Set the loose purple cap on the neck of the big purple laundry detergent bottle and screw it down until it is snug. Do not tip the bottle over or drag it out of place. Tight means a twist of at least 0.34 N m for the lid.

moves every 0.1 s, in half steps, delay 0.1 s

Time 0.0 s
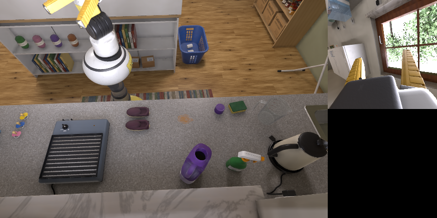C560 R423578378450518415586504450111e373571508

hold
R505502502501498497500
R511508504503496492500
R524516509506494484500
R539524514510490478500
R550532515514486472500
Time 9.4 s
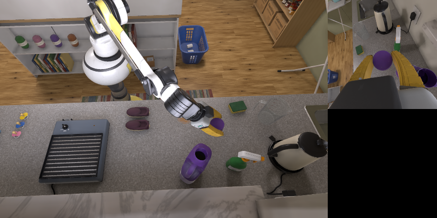C560 R555661323569573502495508400055e450597412

R454470415492506501500
R460476424494504501500
R466484434494504501500
R474492450
R481494467
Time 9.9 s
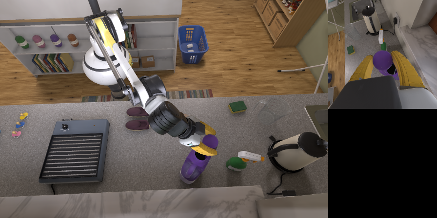C560 R544654302568573496492502400055e448609402

R489496481497502499500
R498500490
hold
R500500500
hold
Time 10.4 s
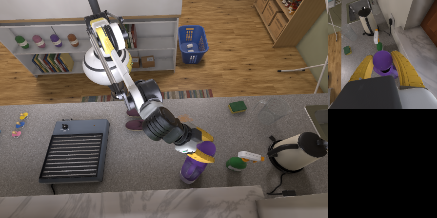C560 R542653297568573494490501400055e447614399

hold
hold
R496506502499500498500
R492514501500500496500
R486522504499498494500
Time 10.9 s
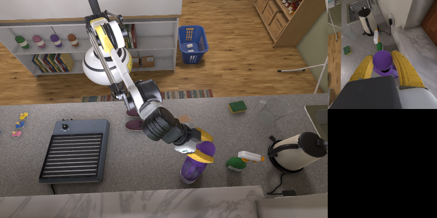C560 R541654297569572494490500400055e446612400

R485528505499498494500
R486532504500498496500
R491532504501498497500
R495526502501500497500
R498518501
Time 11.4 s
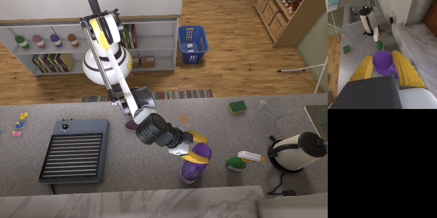C560 R538662298573569494492501400055e443607401

R498512501
R502514499499498503500
R506514499500498504500
R511512500501500508500
R509512500502502514500
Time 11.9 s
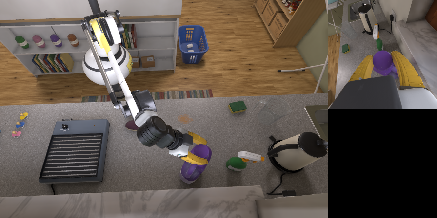C560 R538665298571570495492501400055e444608401

R509514500502500519500
R506516499503500521500
R504518500503500521500
R504522500500500515500
R502526499500500509500
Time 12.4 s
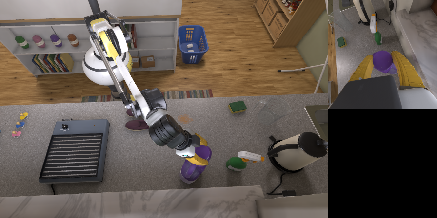C560 R539669298558581496492501400055e449618399

R500524500
R500520500
R502514499
R502510499
hold
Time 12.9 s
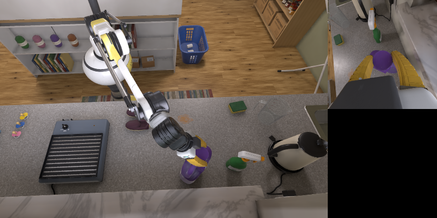C560 R539674298557582496492501400055e450621398

hold
R502508499500504500500
R503510497500510500500
R502512495498518501500
R502514495500526500500
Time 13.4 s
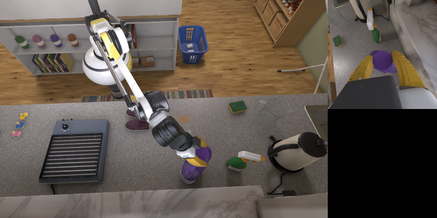C560 R539674297556582494487501401055e450619399

R502514495500534500500
R501514493501538502500
R501514493501540502500
R501514493500540500500
R501514493498540501500
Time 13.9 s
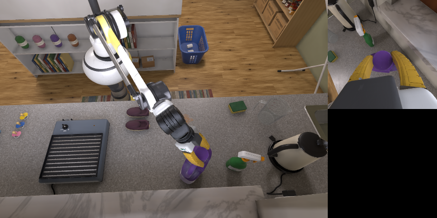C560 R539674297551582476456501410055e450606405

R499514494501540502500
R499514494501540502500
R499514494500540500500
R499512494500540500500
R499514492501540502500
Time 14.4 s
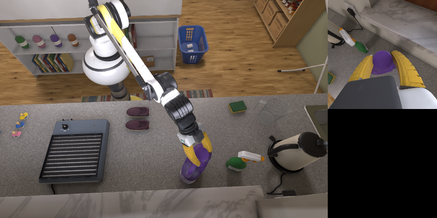C560 R539674296540582460427501431055e452600411

R499514492501542502500
R497512493500542500500
R498512495500540500500
R497514493501540502500
R498514495501540502500
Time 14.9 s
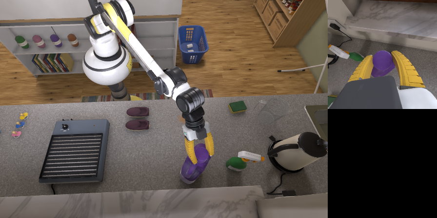C560 R538674295523582448408502462055e456599414

R498512495500540500500
R496512495500542500500
R496514495501542502500
R496514495499540503500
R496512495500538500500
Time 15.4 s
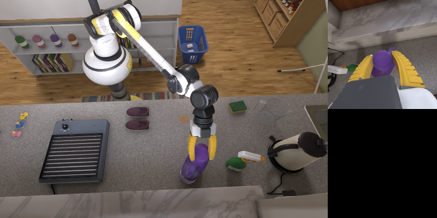C560 R537674295503583444400501497055e462606414

R496512495500534500500
R498514495501528502500
R498514495501518502500
R498512496500510500500
R498512496500506500500
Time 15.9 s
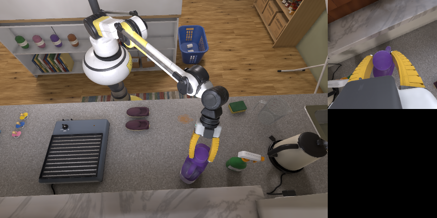C560 R537674295490583445402501520055e467617412

hold
hold
R499506498501500502512
R500502500501500502518
R500500500
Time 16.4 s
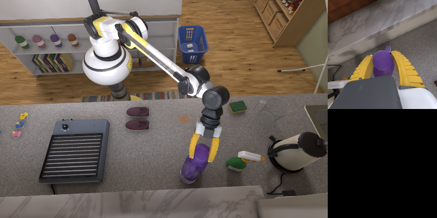C560 R537674295489583445402501522055e468617412

hold
hold
hold
hold
hold
R500500500500492500500
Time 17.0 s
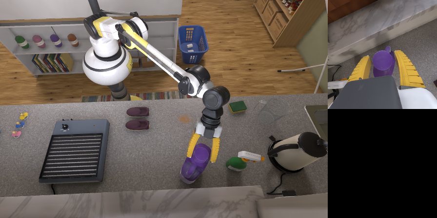C560 R536674295488583445402501522073e468618412

R502500499500484500500
R503498501499472498500
R503500501500464500500
R500500500500462500500
R502500499500460500500
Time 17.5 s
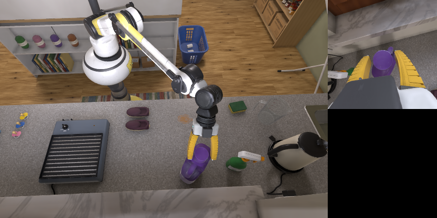C560 R537674295501582443400501500073e464608414

R504500500502460499500
R504500500502460499500
R503500501502460499500
R503500501500460500500
R503500501499460498500
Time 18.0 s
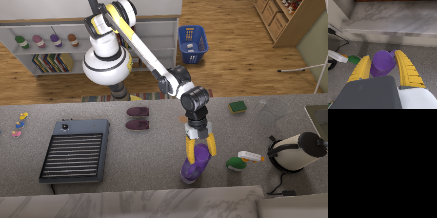C560 R538674296521583448407501464073e457600415

R503500501502460499500
R503500501502460499500
R503500501502460499500
R502500504500460500500
R502500504500460500500
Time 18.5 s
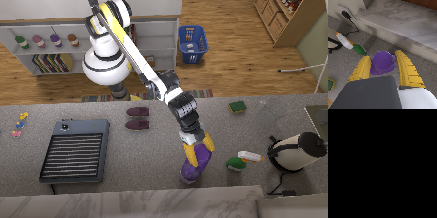C560 R539674296538583459426501433073e452599413

R503500503501460497500
R503500501502460499500
R501502502500458500500
R502502504500458500500
R502500504502460499500
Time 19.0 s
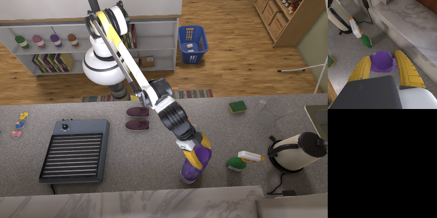C560 R539674297550583475455500411073e450603408

R501500502502460499500
R501502502501464497500
R499502503499468498500
R499500503500476500500
R501500502500484500500
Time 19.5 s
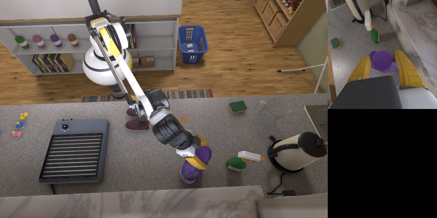C560 R539674297556583493486500401073e450615400

R501500502502492499500
hold
hold
hold
R502500499500500500460
R500500500500500500460
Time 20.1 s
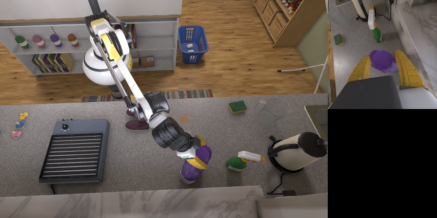C560 R539674298556583496492501400073e450620398

R500500500500500500460
hold
R500500500500500500460
R500502500500500500490
R500502500500500500490
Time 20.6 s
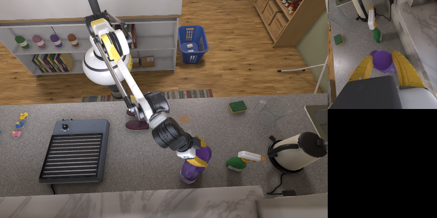C560 R539674298556583496492501400055e450620398

R502504499500504500490
R502508499500510500500
R503510497500518500500
R502514495500526500500
R502518495500534500500
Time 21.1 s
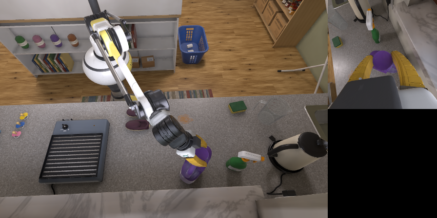C560 R539674297556583492485501401055e450616400

R503520492500538500500
R501520493500540500500
R501520493500540500500
R501518493500540500500
R501518493501542502500
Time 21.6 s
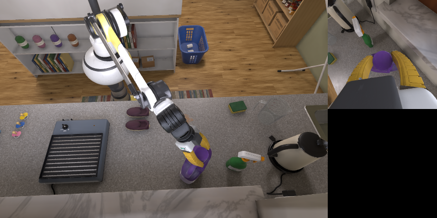C560 R539674297551582474454501411056e450604407

R499518494501540502500
R499518494500540500500
R499518494500540500500
R499518494500542500500
R499518494502540499500
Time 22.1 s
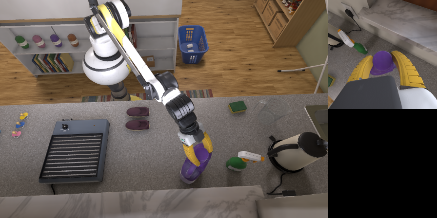C560 R539674296538582458425501434056e452599412

R500518496502540499500
R500518496501542502500
R500518496501540502500
R498518496500540500500
R498518496502542499500
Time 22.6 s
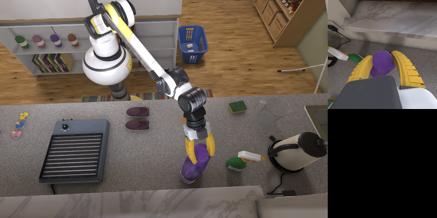C560 R538674295520582447406501465056e457601414

R498518496502542499500
R498518496500540500500
R498518496500540500500
R499518498500538500500
R499518498500534500500
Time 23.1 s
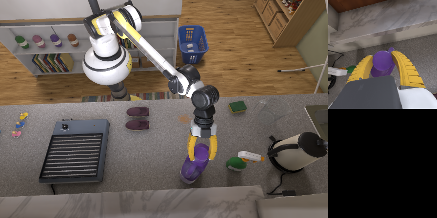C560 R537674295501582443400501500056e463608414

R501518497500528500500
R501518497500520500500
R501518497500512500500
hold
hold
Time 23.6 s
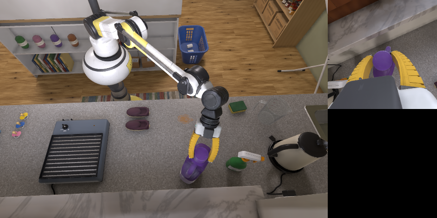C560 R536675295489582444402501521056e468617412

R502508499500500500510
R501500502500500500515
R501500502
hold
hold
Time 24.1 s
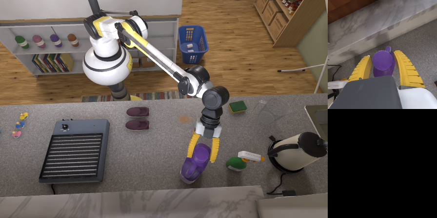C560 R536674295489582444402501522074e467616413

hold
R502500499500494500500
R502498499500484500500
R500498500500474500500
R501500502502466499500
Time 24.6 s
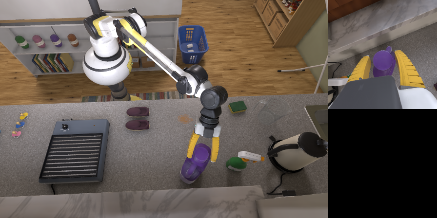C560 R537674295493582443401501514074e466614413

R503500501502462499500
R504500498500462500500
R502500499500460500500
R503500501502460499500
R503500501502462499500
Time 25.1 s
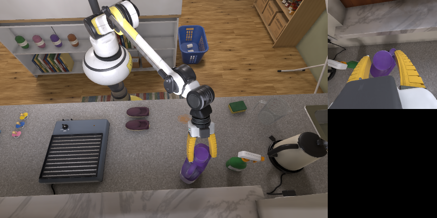C560 R538674295512582445402501480074e460603415

R503502501500462500500
R503502501500462500500
R503500501502462499500
R503500501502462499500
R503500501500462500500
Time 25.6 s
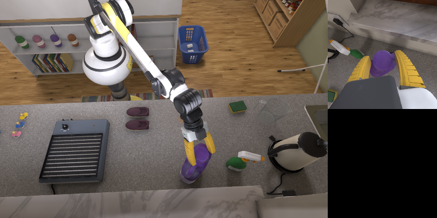C560 R538674296530583452415501447074e454599414

R503500503500460500500
R502500504502462499500
R501500502502462499500
R503500501501460497500
R503500501499462498500
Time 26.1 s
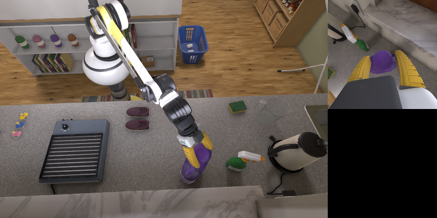C560 R539674296545583466439501421074e451600411

R501500502500462500500
R502500504500464500500
R501502502502468499500
R501502502502476499500
R501500502500486500500
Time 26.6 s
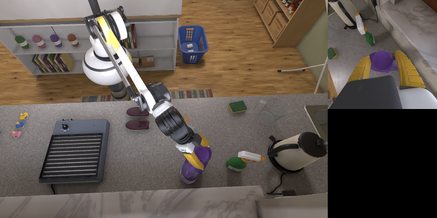C560 R539674297553583482466501406074e449607405

R501500502500492500500
hold
hold
R500500500500502500460
R498500501500500500460
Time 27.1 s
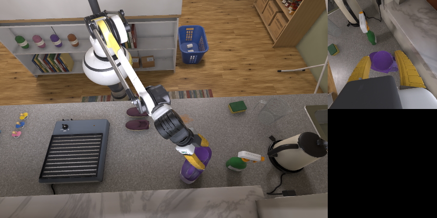C560 R540674297554583485471501404074e449609403

R500500500500500500460
hold
R500500500
R500500500500500500460
R500502500500500500490
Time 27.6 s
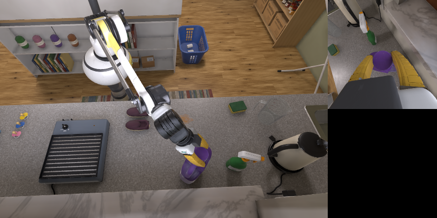C560 R539674297554583485471501404054e449609403

R500504500498504501490
R502506499498508501490
R501508497500516500500
R503512497500524500500
R502514495498532501500
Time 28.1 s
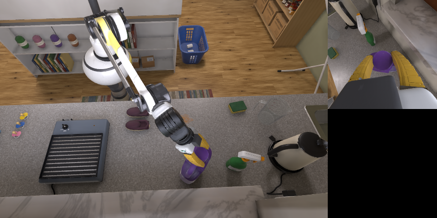C560 R539674297553583481463502407054e450608404

R502518495498536501500
R502520495500538500500
R503524492500536500500
R503526492500538500500
R503528492501538502490
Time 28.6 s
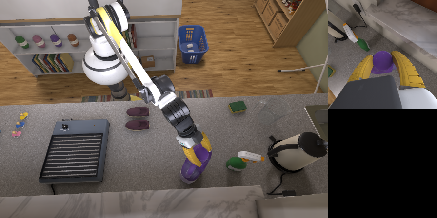C560 R539674296544582464436501423055e451601410

R503528492501538502490
R503528492501536502490
R501528493502536499490
R501526493502538499490
R501526493503538501490
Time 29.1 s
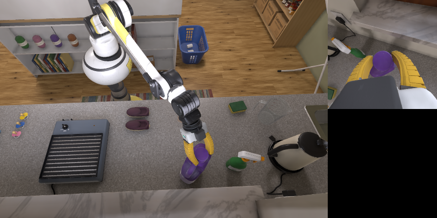C560 R539675295530582451414501449056e454600413

R501526493501538502500
R499526494500538500500
R499526494502538499500
R499526494502538499500
R499526494502536499500
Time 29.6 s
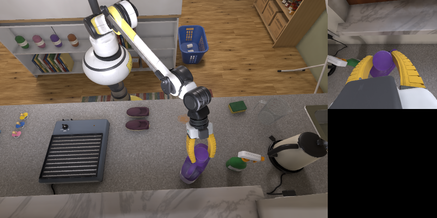C560 R538675295513582444402501479056e459603414

R499524494502530499500
R502524495502528499500
R502524495500524500500
R504524494500520500500
R504524494499514498500
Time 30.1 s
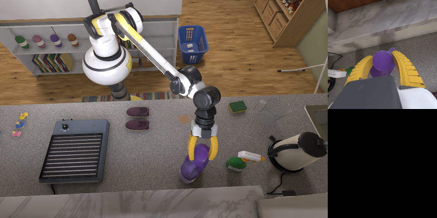C560 R537675295500582443400500501056e464609414

R504524494501510497500
hold
hold
R503510497502504499510
R500498500502504499518
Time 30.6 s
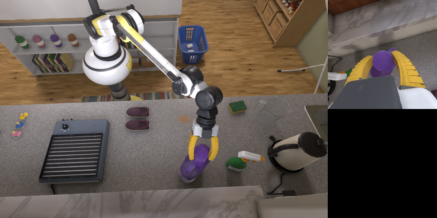C560 R537675295498582443400501505056e465611413

R499498498
hold
R497500499
hold
hold
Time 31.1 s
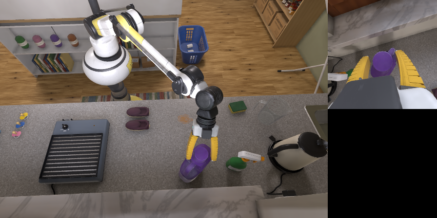C560 R537675295497583444400501507078e464610414

R500496500500500500513
R499484503502498499500
R500466509505494498520
R500438520511488495500
R496416530513484494500
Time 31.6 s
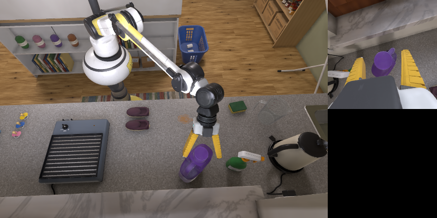C560 R537670296500584446400502504111e464608414

R489418549512484497500
R483430565509484500500
R478448573506484504500
R475468572505486507500
R481486552502492505500
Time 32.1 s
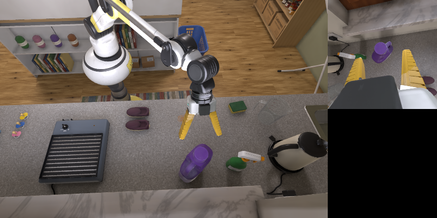C560 R533652311507588454401502489111e455591423

R489496529502496504500
hold
R498502501
hold
hold
